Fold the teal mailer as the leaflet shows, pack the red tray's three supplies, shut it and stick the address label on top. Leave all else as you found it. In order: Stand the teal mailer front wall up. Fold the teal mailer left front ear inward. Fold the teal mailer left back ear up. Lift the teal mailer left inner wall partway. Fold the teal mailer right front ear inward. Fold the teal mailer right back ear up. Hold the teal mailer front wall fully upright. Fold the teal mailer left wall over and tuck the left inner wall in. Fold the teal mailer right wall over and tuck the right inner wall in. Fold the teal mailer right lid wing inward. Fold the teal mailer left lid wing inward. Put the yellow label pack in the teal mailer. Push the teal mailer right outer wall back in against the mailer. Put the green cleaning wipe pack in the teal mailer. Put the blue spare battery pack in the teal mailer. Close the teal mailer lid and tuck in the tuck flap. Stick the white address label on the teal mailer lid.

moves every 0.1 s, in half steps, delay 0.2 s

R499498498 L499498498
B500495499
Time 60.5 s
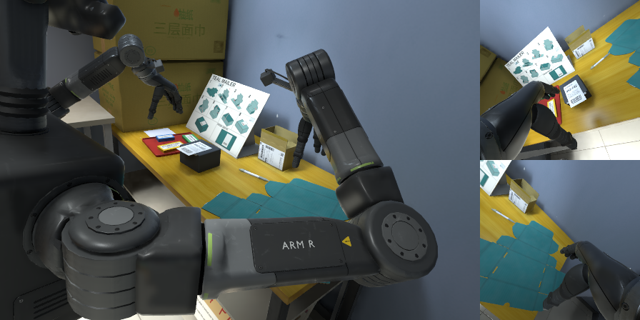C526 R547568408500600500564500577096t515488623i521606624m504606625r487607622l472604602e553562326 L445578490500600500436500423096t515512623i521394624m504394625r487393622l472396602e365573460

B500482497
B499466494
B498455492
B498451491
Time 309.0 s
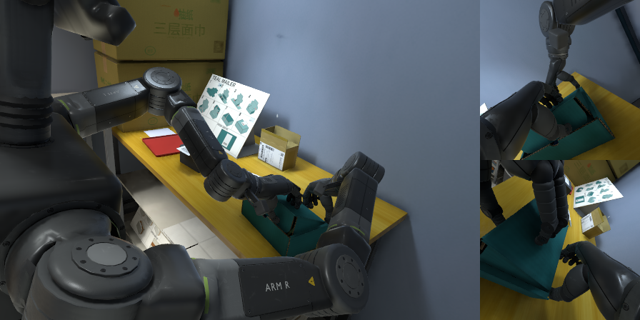C526 R566619424512599508454498589064t515507625i521587626m505586626r488587621l473590609e541586333 L541610411539589524424545453049t516486624i521422625m504421625r488422621l473420609e453548441

L489508493485500526500m501503500
L489512493486500523500t499496499
Rt501501500 L491518494489500516500m500505499
L493520497492500510500t499501500
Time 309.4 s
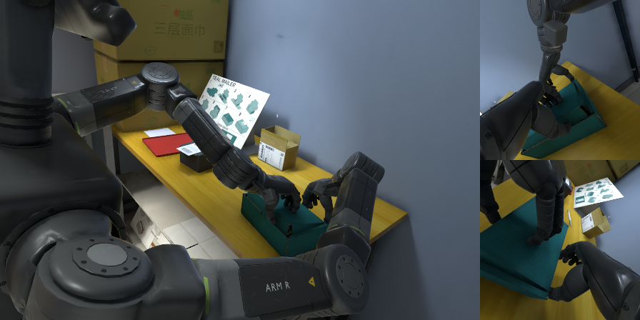C526 R566619424512599508454498589065t517507625i521586626m505586626r488587621l473590609e541586332 L539612410522597514418526449046t516483625i521423625m504420626r488422621l473420609e452545441

Rt499500500 L496518498t500503500
Rt499500500 L497514499499500503500t500503501m500503500
Rt498500500
hold
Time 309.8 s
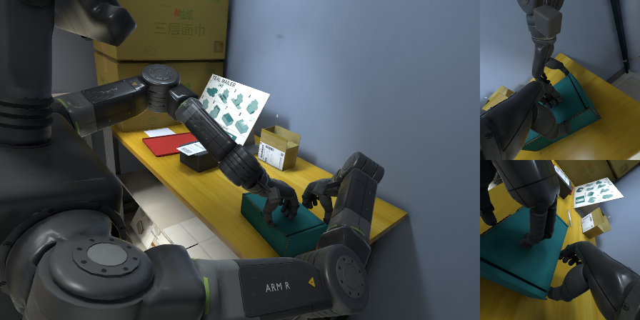C526 R566619424512599508454498589064t517507625i521586626m505586626r488587621l473590609e541586332 L537616409514599508416516448044t515482624i521423625m504423625r488422621l473420609e452547441

Rt498500500
hold
Lm500501501
hold
Rt500501500i500501500m499498500r500498500l500498500 L497502499t500497500i500501501m500502501r500501500l500501500
Rt500504500i500497500m499495500r500495500l500494500 L496476500502498496500t500494499i500507500m500507500r500507500l500506500e500482496
R497496499m500495500r500495500 L492444503508494490500t500494500i500510500m500505500r500510500l500510500
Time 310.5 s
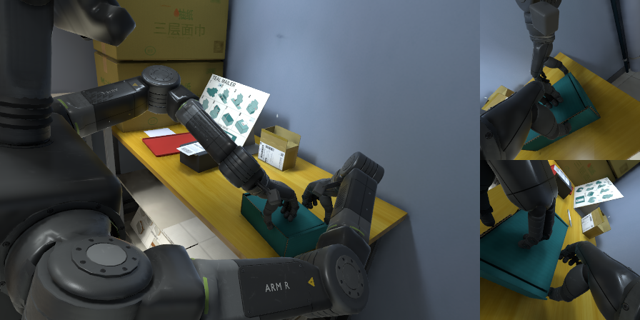C526 R566619424512599508454498589064t515507625i521586626m505586626r488587621l473589609e541586332 L537617409514599509416516448045t515483625i521423625m504424625r488422621l473420609e453547441

R500476500499502503500t500504500m500495500r500495500l500495500 L480436529512492485500t500495500i500506500m500505500r500505500l500504500
R504450502497506507500t500504500i500496500m500495500r500495500l500494500 L463456558515490486500t500496500i500504500m500504500r500504500l500504500
R502436496495508508500t500504500m500495500r500495500l500494500 L448478587515490486500t500496500m500504500e440486540
R497436483495508508500t500504500i500496500m500494500r500495500l500495500e512466497 L443488597514490484500t500494499i500505499m500501499e427494546
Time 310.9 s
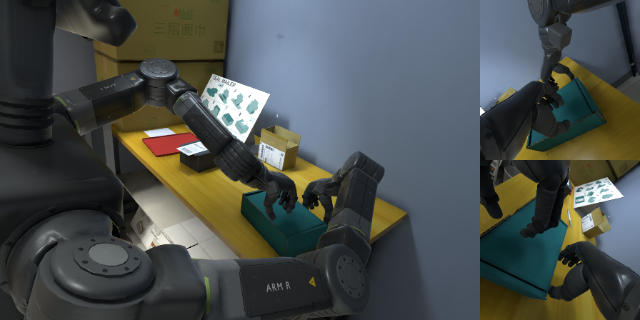C526 R566618424511599508454498589056t515511625i521584626m504581626r488581621l473583609e541586333 L536609411519597514419524447032t515477625i521431626m504429625r488430621l473428609e450542442

R491442463495508508500t500504500i500495500m500494500r500495500l500495500e519480474 L441494598512492485500t500499500i500501500m500501500e421504547
R485442446495508508500t500504500i500494500m500494500r500495500l500495500 L437494596513492487500t500499500i500499500e417510545
R481444436494508509500t500504500i500494500m500494500r500495500l500495500 L434496594513490487500t500501500e415516542
R483444435494508509500t500505500i500493500m500494500r500496500l500495500 L430496591515490486500e412518536
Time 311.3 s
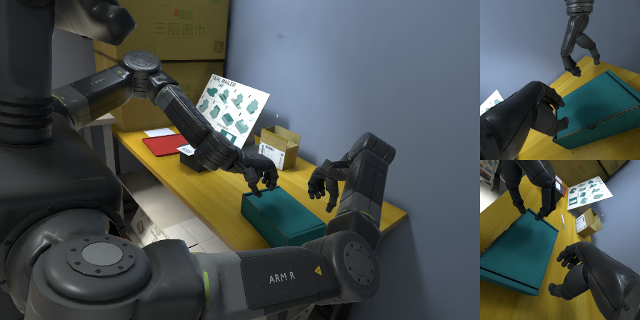C526 R566606421506600504459498591046t515516625i521579626m504574626r488575621l473576609e544579331 L526605430528593525426537444023t515472624i521435625m504432625r488432621l473430609e436540451

R488460455t500505500i500493500m500494500r500496500l500495500 L426500589515490486500e409520531
R493482481498502504500t500505500i500493500m500494500r500496500l500495500 L423502584515492486500e406524526
Rt500505500i500493500m500494500r500496500l500495500 L419504582512492485500e390544524
Rt500505500i500493500m500494500r500496500l500496500 L417504583512492485500e381552518
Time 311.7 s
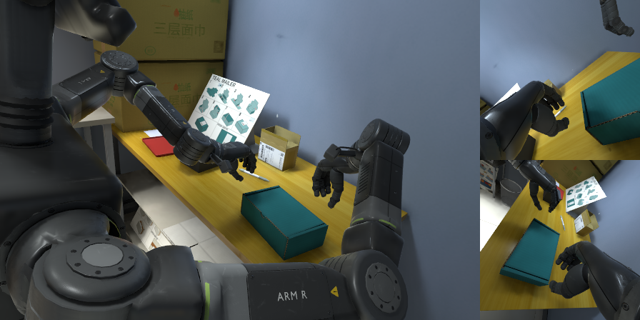C526 R562595409501600501464500593030t515522625i521569626m504565626r488569621l473568609e548579322 L510605452536586537435551444025t515473624i521433625m504433625r488432621l473430609e412545460

R499496498t500506500i500493500m500494500r500496500l500496500 L414504578515490486500e382558508
Rt500506500i500493500m500494500r500496500l499496500 L412508574515490486500
Rt500506499i500492499m500494499r500496500l499496500 L410508568515490486500
Rt500506499i500492499m500494499r500496500l500495500 L407512563514492484500
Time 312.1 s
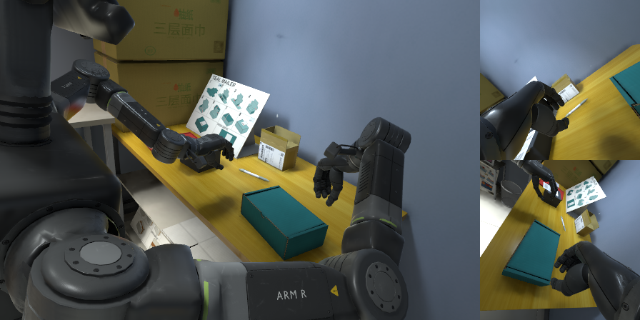C526 R562596409500600500464500593018t515527625i521561626m504559626r488564621l473564609e548579322 L495606467541579545443561445025t515473624i521433625m504433625r488432621l473430609e394553462

Rt500505500i500494500r500496500l500495500 L404518553512492485500
Rr500496500l500495500 L400520548513490487500
Rt499504500r500496500l500495500 L402522543515490486500
Rt499505500r500496500 L408524541514492484500
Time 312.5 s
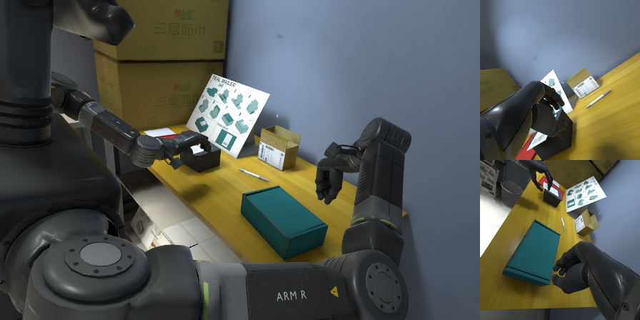C526 R562595409500600500464500593003t516534624i521553626m504551625r488559621l472558609e548579322 L476608481545570555453572448025t515473624i521433625m504433625r488432621l473430609e371561458

Rt500505500r500496500 L417524540514492484500
Rt500505500r500496500 L428522536513492487500
Rt501503499i499497499m500499500 L454514524511494491500
Rt502514494i499491496m500496498 L480506510
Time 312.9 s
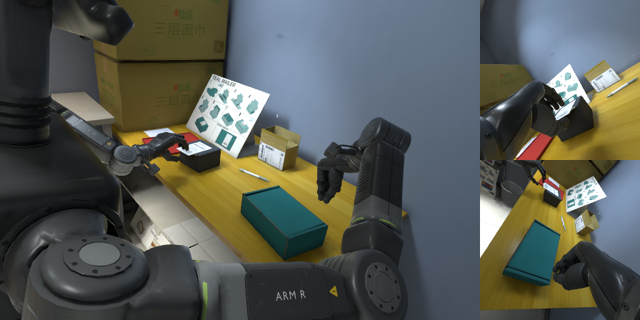C526 R562595409500600500464500593000t515539625i521551626m504551625r488554621l472553609e548579322 L457613490548559565464581453025t515473624i521433625m504433625r488432621l473430609e357565451

Rt503521490i499487494m501494497
Rt502514495i499492497m500497499
Rt501503500i499497499m500500501
Rt500499500i499498499
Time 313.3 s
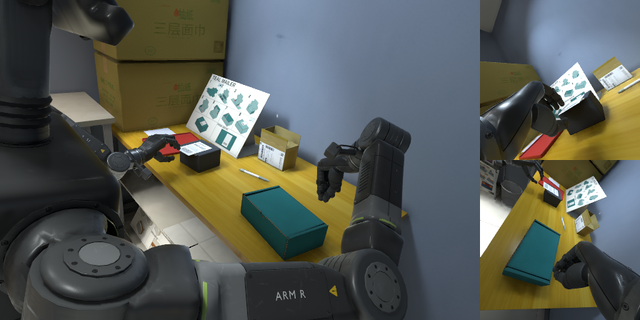C526 R562595409500600500464500593000t515543623i522550625m504549624r488551621l472553609e548579322 L451615494549554568469584456025t515473624i521433625m504433625r488432621l473430609e355565450

Rt500500499
R501498497 L501496497
R501498494
hold
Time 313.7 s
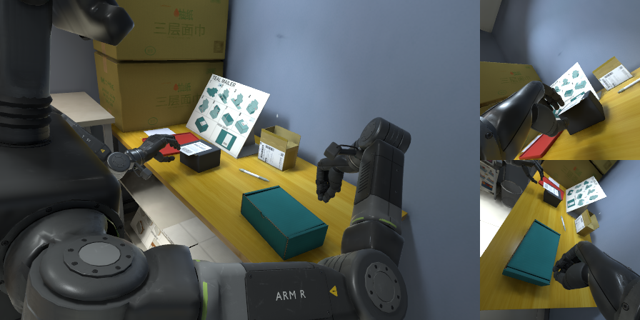C526 R562595409500600500464500593000t515541623i522551625m504549625r488551621l472553609e548579322 L451615494549554568469584456025t515473624i521433625m504433625r488432621l473430609e355565450

L501496497
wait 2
L516502514500498500500
Rt501503500 L530504529
Ri499497499 L535504533
